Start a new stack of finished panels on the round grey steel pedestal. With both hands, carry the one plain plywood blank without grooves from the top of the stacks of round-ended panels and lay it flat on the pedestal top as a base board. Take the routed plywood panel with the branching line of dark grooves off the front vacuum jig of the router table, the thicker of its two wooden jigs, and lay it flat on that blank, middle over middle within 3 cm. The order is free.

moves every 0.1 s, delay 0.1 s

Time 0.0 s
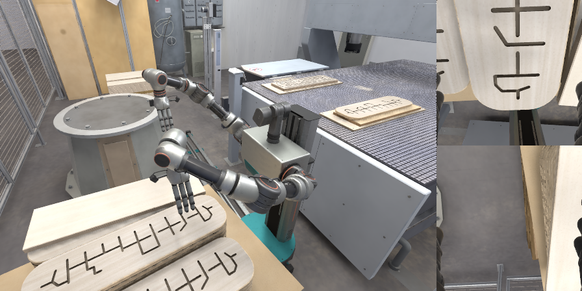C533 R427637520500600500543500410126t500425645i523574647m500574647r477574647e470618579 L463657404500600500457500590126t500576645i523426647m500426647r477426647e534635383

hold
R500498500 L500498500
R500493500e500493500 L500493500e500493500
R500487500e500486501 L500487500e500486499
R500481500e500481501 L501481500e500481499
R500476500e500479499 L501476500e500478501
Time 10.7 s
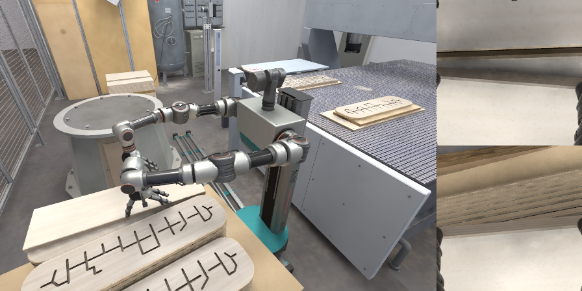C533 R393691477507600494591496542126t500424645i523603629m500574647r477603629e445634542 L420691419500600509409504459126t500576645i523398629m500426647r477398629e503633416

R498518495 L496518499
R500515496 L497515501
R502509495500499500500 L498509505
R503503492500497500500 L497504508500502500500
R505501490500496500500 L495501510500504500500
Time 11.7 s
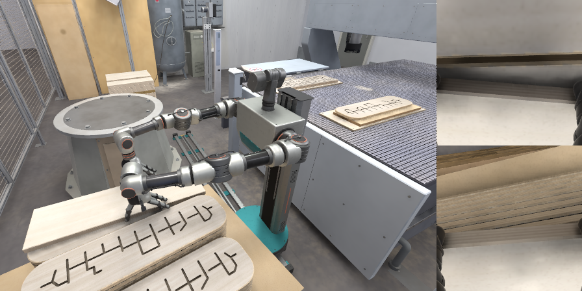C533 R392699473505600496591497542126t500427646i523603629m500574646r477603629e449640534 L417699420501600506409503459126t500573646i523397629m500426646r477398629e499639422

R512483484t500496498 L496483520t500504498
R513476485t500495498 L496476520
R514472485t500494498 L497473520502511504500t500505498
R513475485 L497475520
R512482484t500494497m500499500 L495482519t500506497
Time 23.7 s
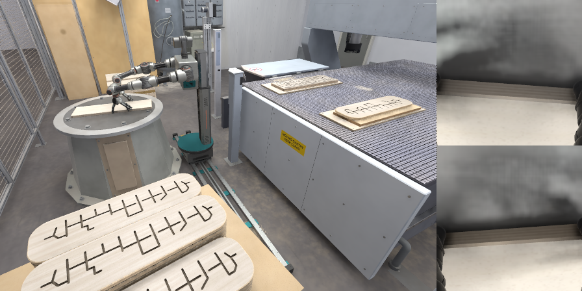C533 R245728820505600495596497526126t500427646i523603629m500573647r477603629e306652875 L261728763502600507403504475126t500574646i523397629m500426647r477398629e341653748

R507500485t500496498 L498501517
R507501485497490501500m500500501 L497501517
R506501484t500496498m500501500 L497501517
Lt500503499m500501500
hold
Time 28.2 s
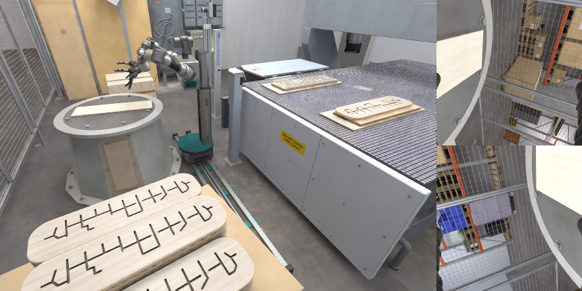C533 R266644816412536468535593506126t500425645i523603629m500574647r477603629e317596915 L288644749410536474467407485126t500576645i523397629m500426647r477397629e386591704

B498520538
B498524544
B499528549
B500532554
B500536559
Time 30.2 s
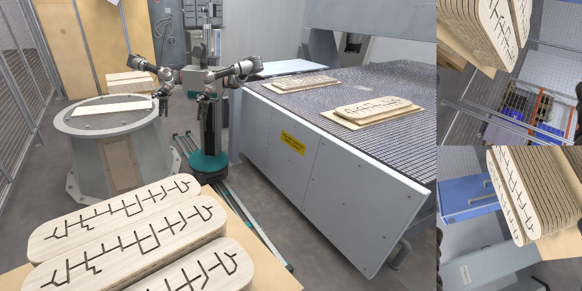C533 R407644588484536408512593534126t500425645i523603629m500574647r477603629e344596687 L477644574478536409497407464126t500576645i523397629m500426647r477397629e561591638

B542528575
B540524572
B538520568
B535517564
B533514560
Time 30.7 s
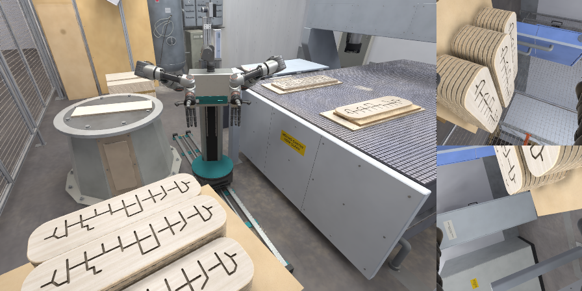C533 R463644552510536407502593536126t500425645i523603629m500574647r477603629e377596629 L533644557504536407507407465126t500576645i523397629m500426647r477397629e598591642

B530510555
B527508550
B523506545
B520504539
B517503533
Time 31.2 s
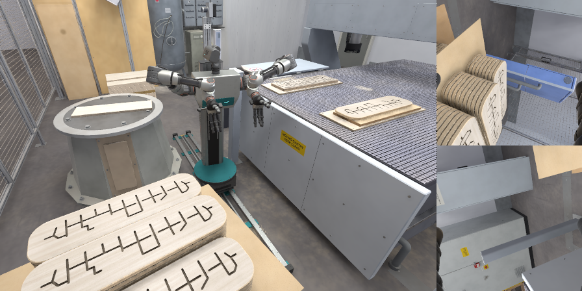C533 R502644536528536411495593536126t500425645i523603629m500574647r477603629e405596593 L571644555522536409514407467126t500576645i523397629m500426647r477397629e619591652

B514502527
B510501521
B507501514
B504500507
L499499501 B501500503
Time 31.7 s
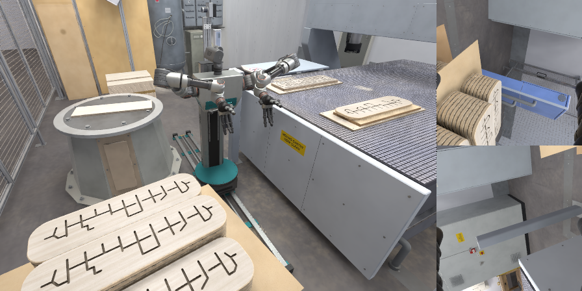C533 R519644532535536413492593535126t500425645i523603629m500574647r477603629e419596579 L585644557530536411517407468126t500576645i523397629m500426647r477397629e626591658

B502501505
B506500511
B509500518
B512501525
B516501531
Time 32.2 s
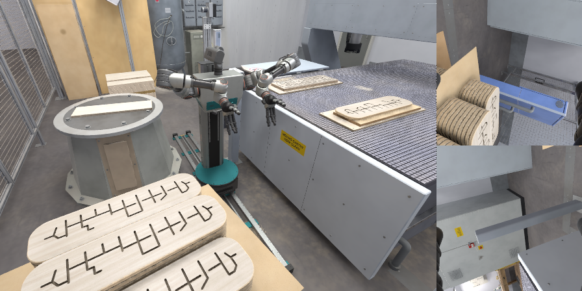C533 R526644531539536415491593535126t500425645i523603629m500574647r477603629e424596574 L592644558534536413518407469126t500576645i523397629m500426647r477397629e629591660

B520500536
B523499542
B527499548
B531499553
B534497557
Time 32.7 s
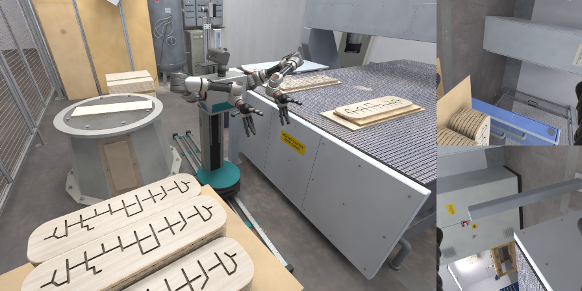C533 R557644526552536422485593533126t500425645i523603629m500574647r477603629e447596555 L617644564547535419523407472126t500576645i523397629m500426647r477397629e637591670

B537494561
B540492566
B544489570
B546486573
B548483576
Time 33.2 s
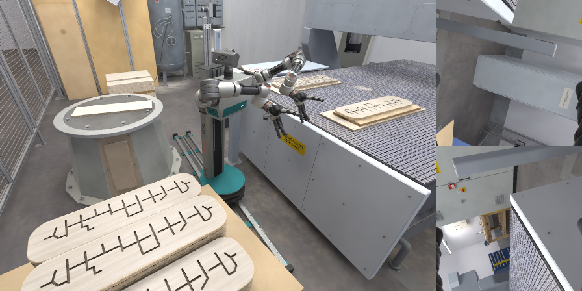C533 R604644525570536438478593528126t500425645i523603629m500574647r477603629e489596526 L653644576565535433529407479126t500576645i523397629m500426647r477397629e646591684

B549479579
B550474581
B550471582
B549468583
B547464583
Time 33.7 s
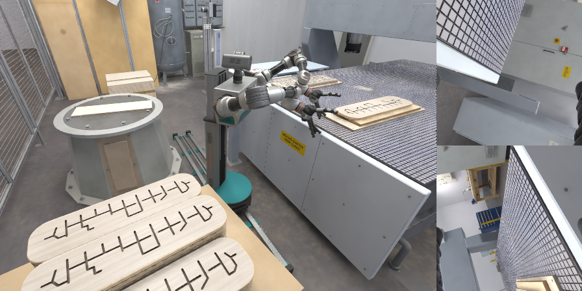C533 R655644532585536462470593520126t500425645i523603629m500574647r477603629e545596499 L686644596583535456534407488126t500576645i523397629m500426647r477397629e647591697

B545460583
R499499500 B542458583
B538457583
B533456581
B530456579
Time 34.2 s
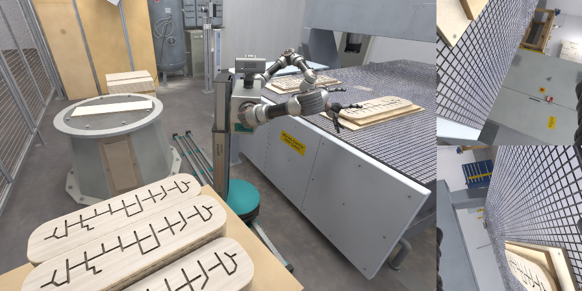C533 R695644549593536491465593510126t500425645i523603629m500574647r477603629e601596484 L704644619592536485536407500126t500576645i523397629m500426647r477397629e636591703

B526457577
B521458574
B518459571
B514462567
B511465563
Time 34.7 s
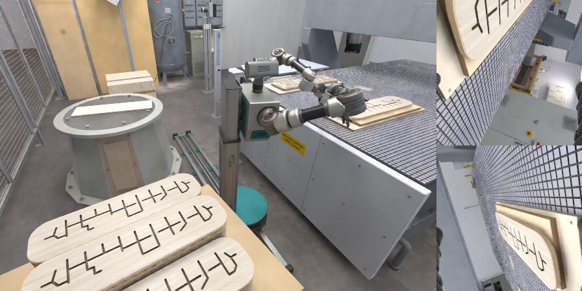C533 R715644572592536517464593499126t500425645i523603629m500574647r477603629e646596483 L704644642593536511535407510126t500576645i523397629m500426647r477397629e615591703

B508468558
B506470554
B505474549
B503478543
B501482538
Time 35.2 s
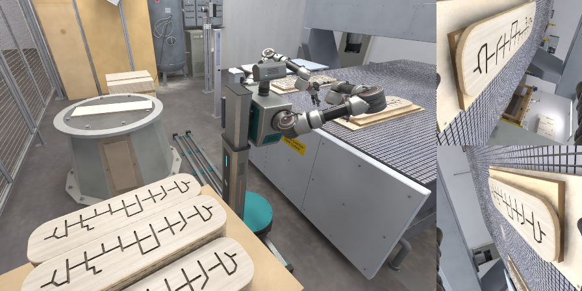C533 R721644592586536536465593492126t500425645i523603629m500574647r477603629e673596491 L695644658588536531532407517126t500576645i523397629m500426647r477397629e595591699

B500485532
B500487526
B500490519
B500494513
B500497507
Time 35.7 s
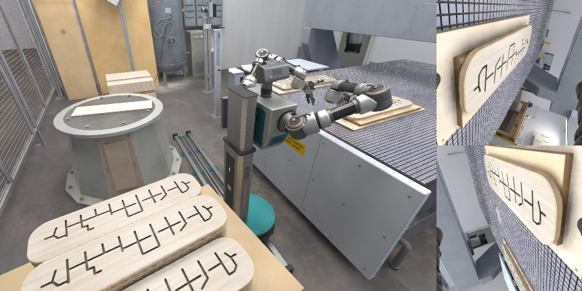C533 R720644602582536545466593488126t500425645i523603629m500574647r477603629e684596498 L688644665585536540530407520126t500576645i523397629m500426647r477397629e583591695

hold
hold
hold
hold
hold
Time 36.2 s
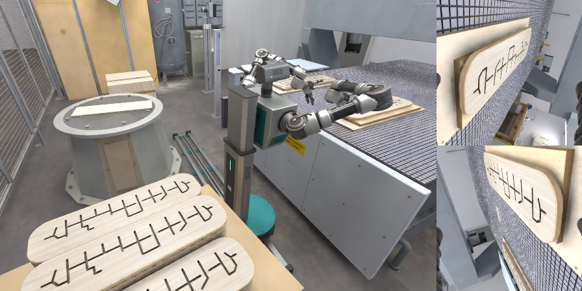C533 R720644603582536545466593488126t500425645i523603629m500574647r477603629e685596499 L687644666584536540530407520126t500576645i523397629m500426647r477397629e582591695

hold
R515502505 L515502507
R531505509 L531504513
R542508512501500501500e506511506 L541507517499500500500e519510496
R546507513e506510509 L544507519e521510494
R545506513e506512511 L543506519499500499500e522513494
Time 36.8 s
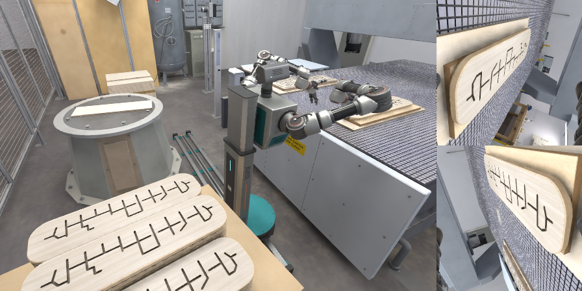C533 R731646606582536545465593489126t500425645i523603629m500574647r477603629e687600500 L698646671584536540530407521126t500576645i523397629m500426647r477397629e587594694

R544506513501500500500e506512513 L542506519e523515492
R544507513e506513515 L544506519499500499500e524515491
R545507513501500501500e506513517 L545506519499500499500e525516489
R546507513e505514519 L544507519499500499500e526518488
R545506514e505515522 L544506519e527520486
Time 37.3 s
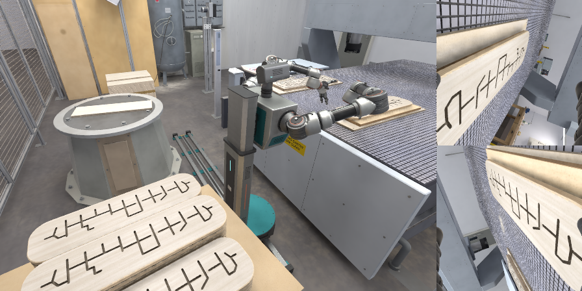C533 R756649613581536545464593490126t500425645i523603629m500574647r477603629e691606508 L723649681584536541529407523126t500576645i523397629m500426647r477397629e601602689

R545506514501500500500e504516525 L544505520e528522483
R544507513e503517527 L543506519499500498500e528524480
R541506512e502519527 L540506517
R535504510501500500500e501519525 L535505515
R520502506e500512516 L520502509
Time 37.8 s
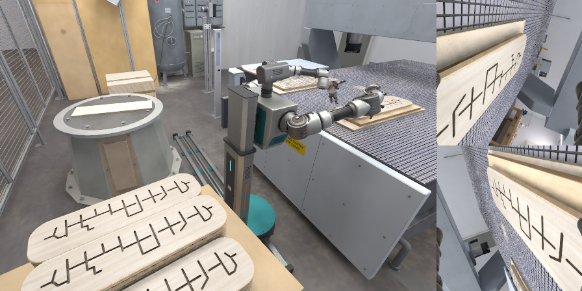C533 R780653620581537545463593490126t500425645i523603629m500574647r477603629e693615523 L746653691584536540528407525126t500576645i523397629m500426647r477397629e616615678

R506500502 L506500503
R500498500501499499500
R499499500
hold
hold
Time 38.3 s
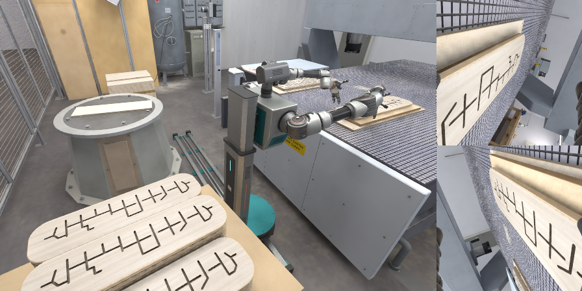C533 R785653622581536546464593491126t500425645i523603629m500574647r477603629e693619527 L751653693585535540527407524126t500576645i523397629m500426647r477397629e620619675

hold
R503507503 L505507501
R505514507 L509514501
R505519508 L510519499
R501518508 L507517497
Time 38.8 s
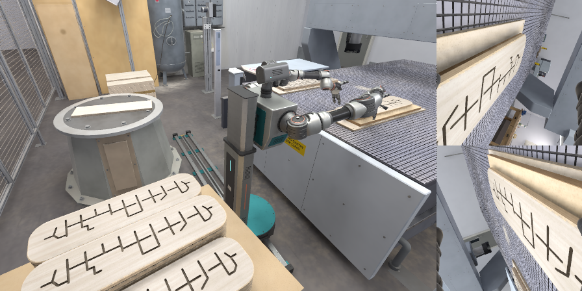C533 R787656623581536546464593491126t500425645i523603629m500574647r477603629e693621529 L753656694585535540527407524126t500576645i523397629m500426647r477397629e622623673

R496510510 L506511490
R492503514 L506504485
R491501516r500501499 L506501483
R488501519501500501500 L507501479498501500500
R482500517503500504500 L502500476495500500500
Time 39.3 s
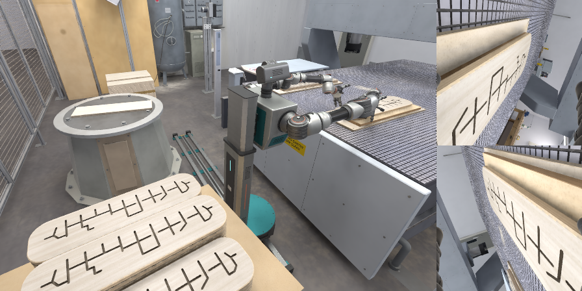C533 R786661627582536545465593488126t500425645i523603629m500574647r477602630e692624534 L756661691584535541528407521126t500576645i523397629m500426647r477399630e625626669

R475500513504501506500 L493500473492499500500
R462499505505502509500r500504496e499483488 L479499469489499502500
R450499498505502512500r500508492e500479479 L466500464487499504500r500492493
R445500494505502514500r500507494e500481475 L460501462486499505500r500491492
R443501491505502516500r500508493e499482474 L457501461485498505500r500489491
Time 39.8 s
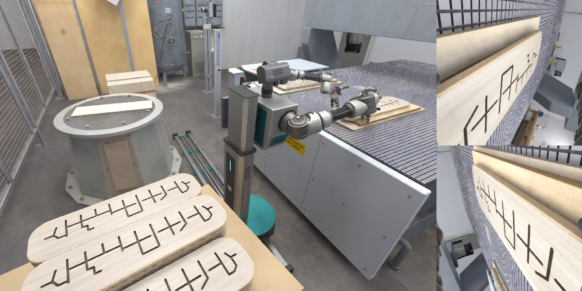C533 R775663624579543543462590479126t500425645i523603629m500574647r477596634e692616527 L747662685582542540538409519126t500576645i523397629m500426647r477406636e619617675

R442502490504502516500r500508493 L456502461484497506500r500487489e479479515
R442502490504503516500r500509492 L455503462484497507500r500486488e480482513
R442503490504504516500r500510491 L455504463484497507500r500489490e481486513
R443503489504504516500r500511491 L455505463484496507500r500488489e482488512
R444504489504504516500r500510492 L456505464484496507500r500488489e483489510
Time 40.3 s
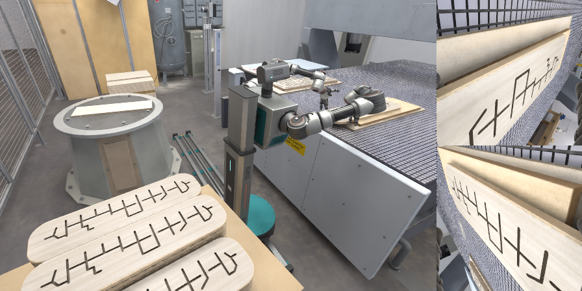C533 R749665613570559540449581471126t500425645i523603629m500574647r477598632e691607512 L721665673574558534553419525126t500576645i523397629m500426647r477403634e606605685

R446505489504505516500 L457504465485495506500r500488488
R449505489503506515500r500509490 L459505467486494506500r500486486
R454504491503507513500 L464503470486494505500r500489488
R463503495504508511500 L473504475487493504500
R473502500505508509500 L482503479489492502500
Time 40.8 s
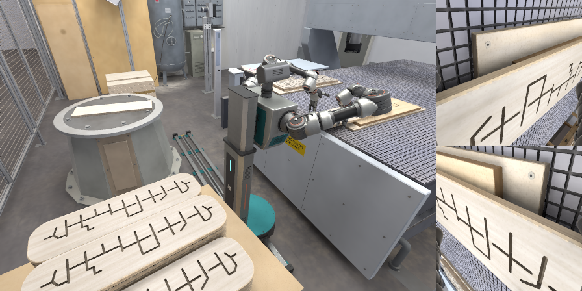C533 R725669603557573537437568463126t500425645i523603629m500574647r477605627e689604501 L698668661565572526565430530126t500576645i523397629m500426647r477397629e596600692

R484501504506509507500 L492501484r500490489
Rr500503496 L499500487
R494498508r500502498 Lr500493492
Rr500501499 Lr500495494
R494497507 L501498490r500496495
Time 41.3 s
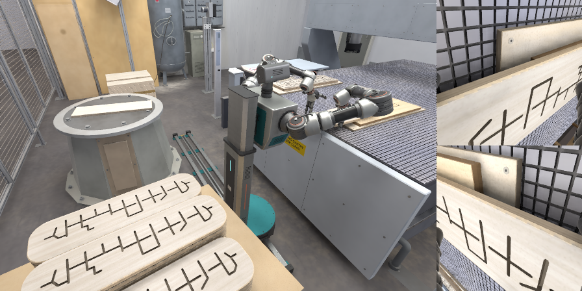C533 R719670600553576536434564461126t500425645i523603629m500574647r477608624e689604499 L692670658562575523568434531126t500576645i523397629m500426647r477393625e594600693

R496498503r500499501e499496504 L499499494r500495495
R498499498r500498502 L497499500r500494494
R502499493r500498502 L496500506493491498500
R507499490504508505500r500498502 L497500511494493500500r500497497e494501505
R515497493500507508500r500497502 L505497514494497505500r500498498
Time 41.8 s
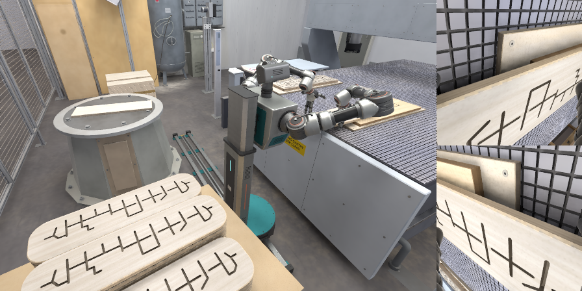C533 R720670598553576537432565465126t500425645i523603629m500574647r477607625e689604497 L691670660562575523567435536126t500576645i523397629m500426647r477392624e592601695

R522496498497505511500r500497503 L515495515493500509500r500505505
R525497504496503514500r500498502 L521497514491503511500r500506506
R524499507496501516500 L523498512490504512500r500506506
R518501510497499516500 L521501507489504513500
R512504512498498516500 L518505501489504512500
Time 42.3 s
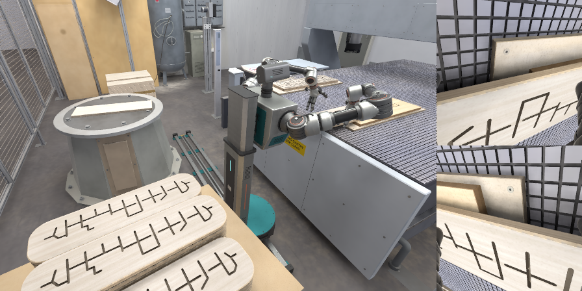C533 R730669598537588529417546467126t500425645i523603629m500574647r477603628e691608500 L698668667548587510577453542126t500576645i523397629m500426647r477396627e596607696

R510507512498498516500 L516507499489503512500
R510508513498497516500 L516507499489503512500
R510508513498497516500 L517508499489503512500
R509508513498497516500 L516508500489503511500
R508507512499497515500 L515507499490502510500
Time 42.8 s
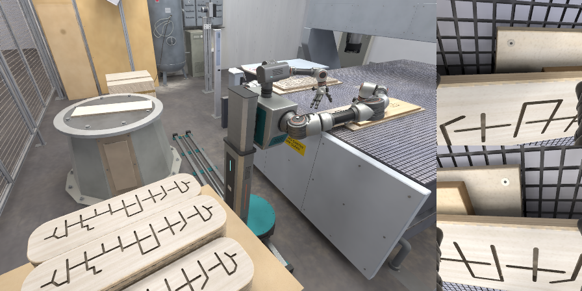C533 R735672605506596526409516461126t500425645i523603629m500574647r477603629e694618515 L707672666524596487588483544126t500576645i523397629m500426647r477397629e611619687

R507506510499497512500 L512506499492502509500
R504504506499499507500 L507504499495501505500
R501501502
hold
R500499499500500499500 L499499501501500500500
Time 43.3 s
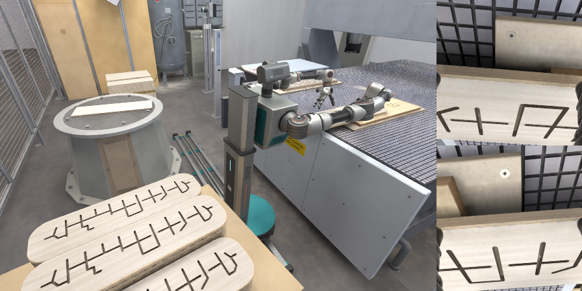C533 R738675609486596524409498458126t500425645i523603629m500574647r477603629e694625530 L712675665511596474591501542126t500576645i523397629m500426647r477398629e623628674

hold
hold
hold
hold
R500508500 L503508499500501500500
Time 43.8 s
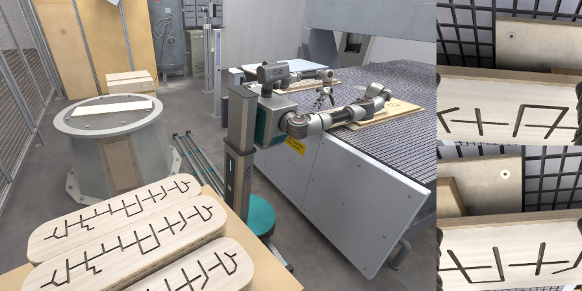C533 R738675609487596524409498458126t500425645i523603629m500574647r477603629e694625530 L712674665511596475591501542126t500576645i523397629m500426647r477398629e623628674

R502516500500501500500 L506516498
R502519501 L505520497
R500517502 L503518497500501501500
R497511505 L502511496
R496505508501499500500 L504504493500502500500
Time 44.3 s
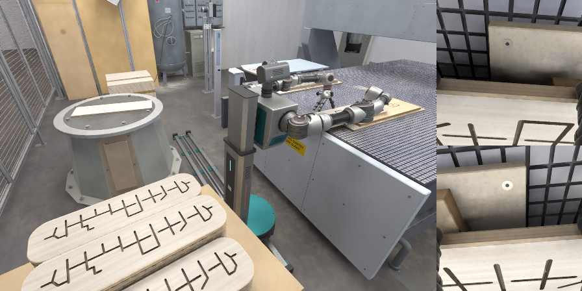C533 R738682609487596524409498459126t500425645i523603629m500574647r477603629e694629529 L714682664510596474592502540126t500576645i523397629m500426647r477398629e625632671

R496501509501496500500 L505501490500504499500
R495500512500494500500 L506500486499506499500
R493498514501493500500 L506498484499507499500
R492495515502492499500t500499500 L506496482499509498500
R491491514 L505492482499510497500
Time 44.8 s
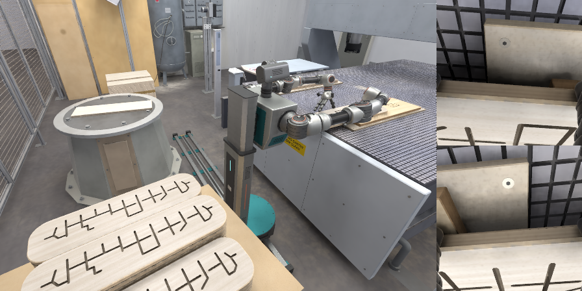C533 R738683611488596523409498459126t500425645i523603629m500574647r477603629e694630531 L715683664510596475591501541126t500575645i523397629m500426647r477398629e627634667

R490487514503490499500 L503487482t500501499
R489481513504490498500m500501500 L501481481499509496500
R488476513 L501477481
R488476513 L502477482
R488479513t500497499 L503480482t500502500
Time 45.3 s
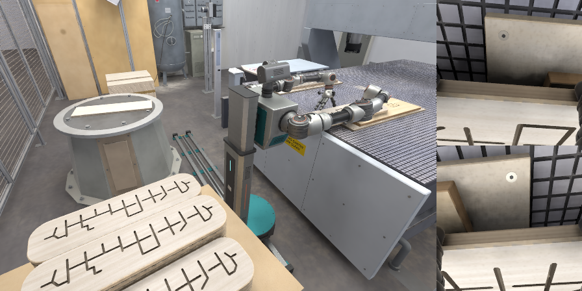C533 R739679611489597522409499459126t500426646i523603629m500575647r477603629e694627532 L715678664509597476591502542126t500575645i523397629m500425646r477398629e627631667

R499505499500500500500 L498505499500500500500m500502501
hold
Rt500498499m500500499 Lm500501500
Rt500500499 Lt500499500m500500499
Rt500501500 Lt500498500
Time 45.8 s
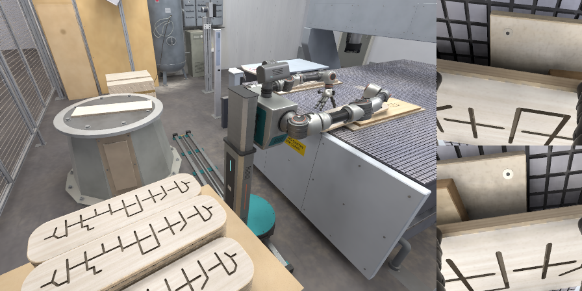C533 R738678611489597522408498460126t500424645i523603629m500574647r477603629e693627533 L715678663509597477590502543126t500577645i523397629m500427647r477398629e627631666

R500500499 L500500501m500499500
R500499497501499500500 L499499502500501499500m500499500
R501498496 L498499503499501499500
R501498496502499500500 L498499503499501499500
R501498496502499501500 L498499503499501500500
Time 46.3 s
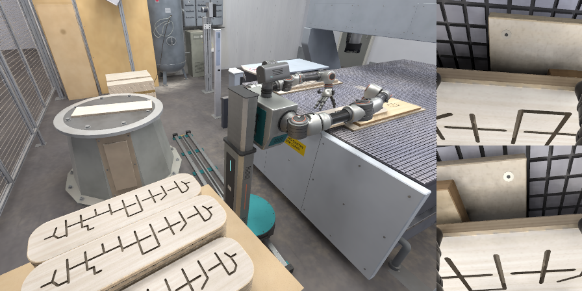C533 R738678610489597523409499459126t500424645i523603629m500574646r477603629e694627531 L714677664510597476591501541126t500575645i523397629m500427647r477398629e626630668

R501499495 L499499503499501500500
R501499497 L499500502499501499500
hold
hold
R500500500
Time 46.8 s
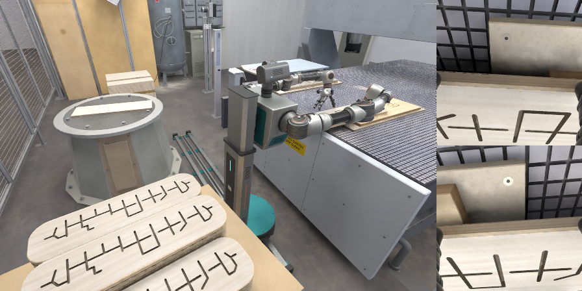C533 R739677608488596525409499458126t500424645i523603629m500574646r477603629e694627529 L714677665511596474592500539126t500575645i523397629m500427647r477398629e625630670

hold
hold
R499506500 L500505499500500501500
R499512501500501501500 L500511499
R500513501 L500513498500499501500
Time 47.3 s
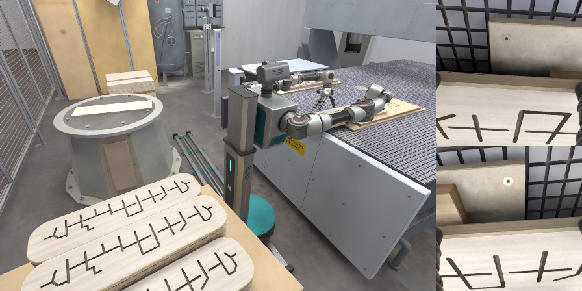C533 R738678608488596525409499458126t500424645i523603629m500574646r477603629e694627529 L713678665510596474592501539126t500575645i523397629m500427647r477398629e626631670

R500512502 L501511498
R498507504 L501507497
R497503506 L502503494500501500500
R495500511500495499500 L505500489500505499500
R493497515501492499500 L508497484500508499500
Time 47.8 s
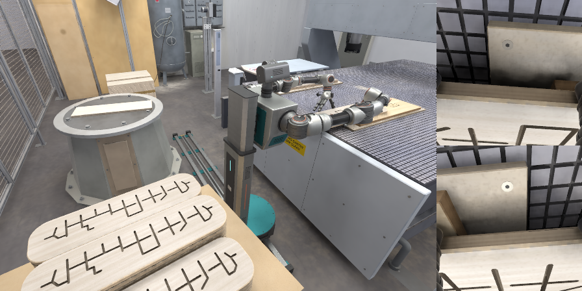C533 R738683610487596525409498459126t500424645i523603629m500574646r477603629e695630530 L714683663509596474592502540126t500575645i523397629m500427647r477398629e626633669

R492488516502493499500 L507488482499508498500t500501500
R491478515503492498500m500500501 L505479481499508497500
R488471514t500499500 L502473482499509496500t500502500
R486470512 L500472482
R487479513 L501480482t500502499
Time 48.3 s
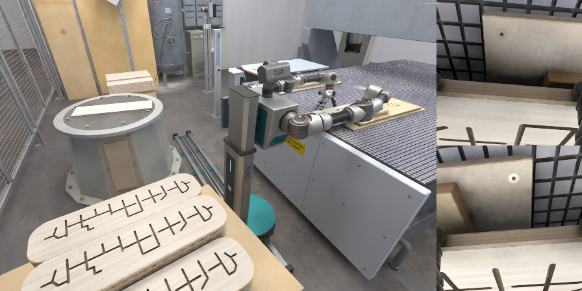C533 R739679611488597523408498460126t500426645i523603629m500575646r477603629e694627532 L716678663509597476591502541126t500574646i523397629m500426646r477398629e628631665

Rt500498499
L504495483t500503498
Rt500497499m500499500
hold
Rt500497499 Lt500503499
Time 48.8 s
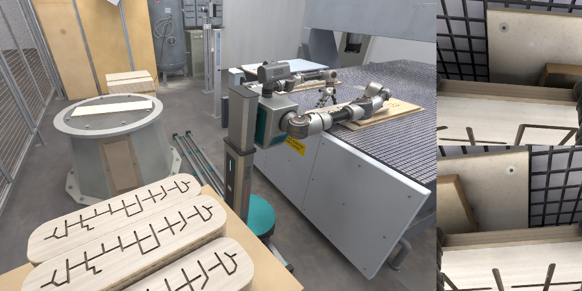C533 R739676611488597522409498460126t500425645i523603629m500574647r477603629e693626533 L716675664508597476591502541126t500574645i523397629m500426646r477398629e628630664

hold
Lt500503499
hold
Rt500497498
hold
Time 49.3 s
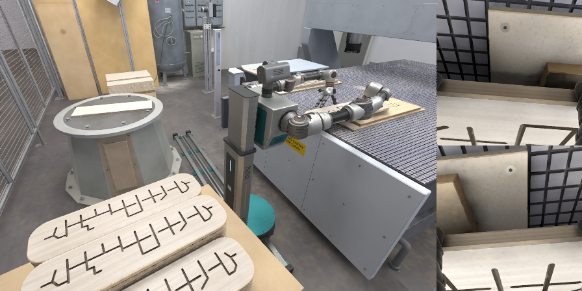C533 R739675611488597522409498459126t500425645i523603629m500574647r477603629e693626533 L715675663508597476591502541126t500575645i523397629m500427647r477398629e628630664

B500502496
B501507489
Rt500497499 Lm500499500 B501512479
B500517470
B500522463
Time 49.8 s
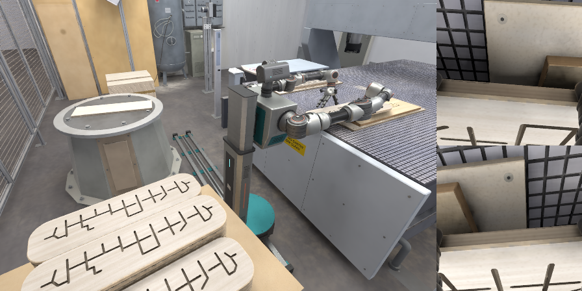C533 R739675608489597523407498462126t500424645i523603629m500574647r477603629e691626531 L718675661508597476592502538126t500575645i523397629m500427647r477398629e631630664

B500527455
B499532448
B497537441
Lm500498499 B495541436
Rm500501500 B492545431
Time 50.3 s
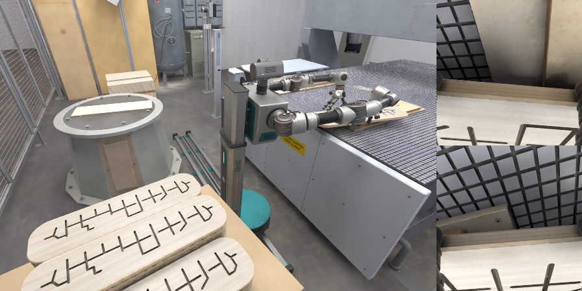C533 R738675588493597524402498480126t500424645i523603629m500573647r477603629e677626522 L726675644503597474598503521126t500575645i523397629m500428647r477398629e641630663

Lm500497499 B489548426
B486549423
B483550421
B480550420
B476549419
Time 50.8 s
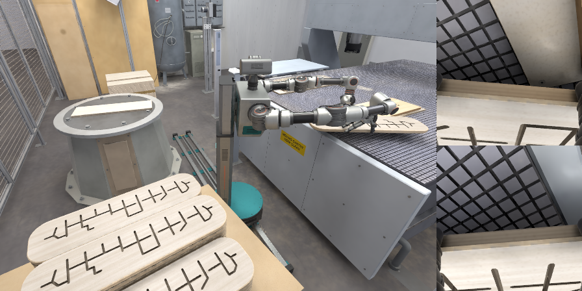C533 R722675560500597525400498508126t500425645i523603629m500574647r477603629e645626513 L727675617495597475600503492126t500575645i523397629m500427647r477398629e651630659

R496491517 B473547420
Rt500496498 Lm500497498 B471544422
Lm500496498 B470540425
Rm500501499 B469536428
B470532433
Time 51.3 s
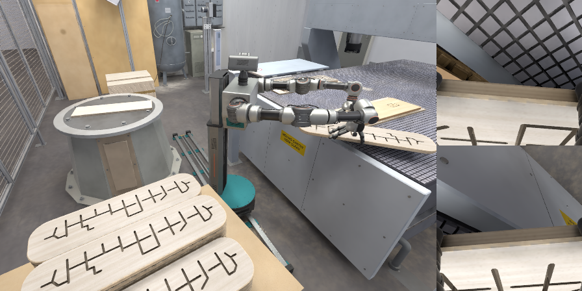C533 R689675533508597524408498538126t500425645i523603629m500574647r477603629e601626512 L710675586488597477593502462126t500575645i523397629m500427647r477398629e651630650

B471527438
B473522444
B476519451
B480515458
Rm500501500 B483511466
